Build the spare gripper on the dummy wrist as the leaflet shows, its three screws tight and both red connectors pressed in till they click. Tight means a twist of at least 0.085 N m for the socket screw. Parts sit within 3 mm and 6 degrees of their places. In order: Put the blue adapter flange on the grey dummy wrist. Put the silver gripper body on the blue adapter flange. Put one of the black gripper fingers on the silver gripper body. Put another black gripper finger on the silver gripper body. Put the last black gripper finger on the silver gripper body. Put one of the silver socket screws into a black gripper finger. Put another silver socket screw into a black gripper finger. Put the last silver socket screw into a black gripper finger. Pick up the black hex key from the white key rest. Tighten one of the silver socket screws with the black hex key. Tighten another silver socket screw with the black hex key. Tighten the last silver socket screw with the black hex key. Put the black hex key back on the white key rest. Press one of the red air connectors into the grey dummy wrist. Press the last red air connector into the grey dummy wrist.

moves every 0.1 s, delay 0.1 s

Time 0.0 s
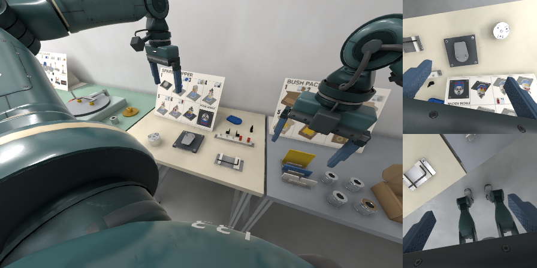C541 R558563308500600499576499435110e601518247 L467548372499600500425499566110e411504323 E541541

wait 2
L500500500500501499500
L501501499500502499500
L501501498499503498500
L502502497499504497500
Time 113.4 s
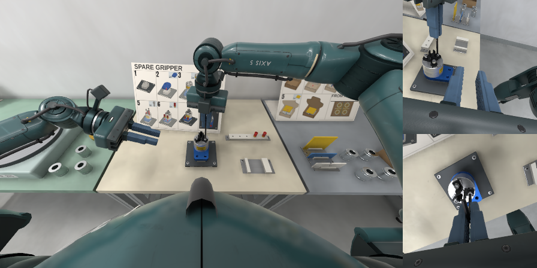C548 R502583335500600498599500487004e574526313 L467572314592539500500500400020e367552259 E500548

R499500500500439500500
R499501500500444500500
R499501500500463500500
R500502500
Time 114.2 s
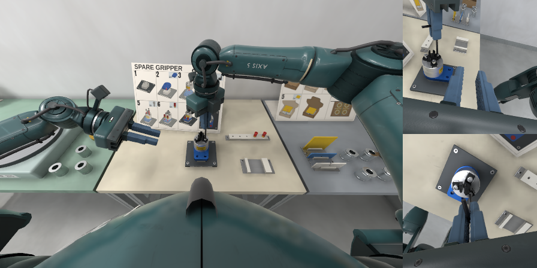C548 R501584335501600498575501566004e573528314 L467572314592539500500500400020e367552259 E500548

R501502501501530500500
R501501501501549500500e501494499
R502501501500559500500
R502501501500561500500
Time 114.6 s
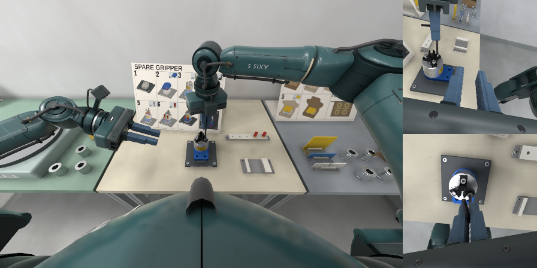C548 R501585336500600499598500522004e573528314 L467572314592539500500500400020e367552259 E500548

R502501500500561500500
R501501500500561499500e502492498
R501501500500561499500
R501501499500561499500
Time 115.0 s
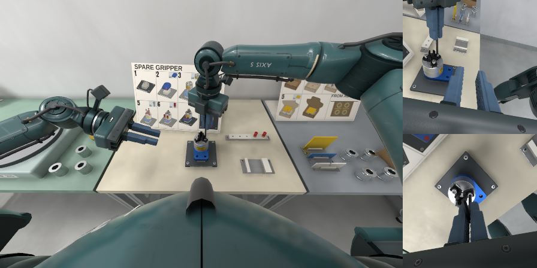C548 R502585335500600498579499438004e574525313 L467572314592539500500500400020e367552259 E500548

R501501499501561500500
R501501499500561500500
R500501499500561500500e499491498
R500501499500561499500 Le499496500
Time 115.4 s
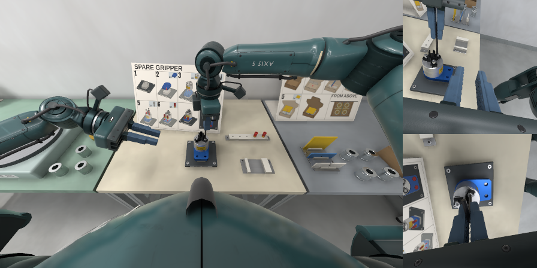C548 R502585335499600499503499400004e574523312 L467572314592539500500500400020e367552259 E500548

R499501499500561499500
R499501499500561500500
R499501499500561500500
R499501500500561500500
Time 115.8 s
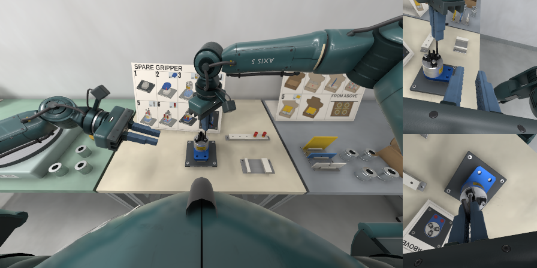C548 R502585334500600500425500434004e573519312 L467572314592539500500500400020e367551259 E500548

R499501500500561500500e495489498
R498501500500561499500
R498501500500561499500
R499501501500561500500
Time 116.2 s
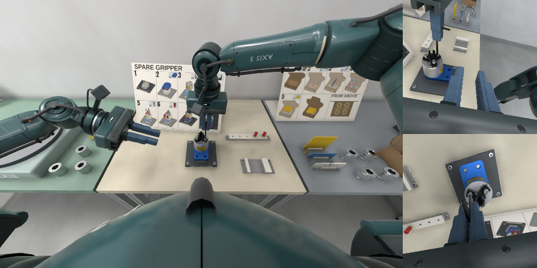C548 R501585334501600500401501516004e571515311 L467572314592539500500500400020e367551259 E500548

R499501501500561500500
R499501501500561500500
R499501501500561500500e493487496
R499501501500557500500
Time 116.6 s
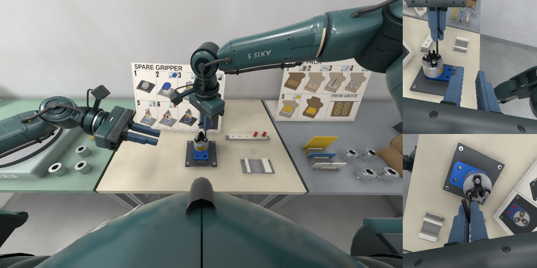C548 R501585334501600500450501587004e569511310 L467572314592539500500500400020e367551259 E500548

R500501501500536500500
R500500500500515500500
R500500500
hold
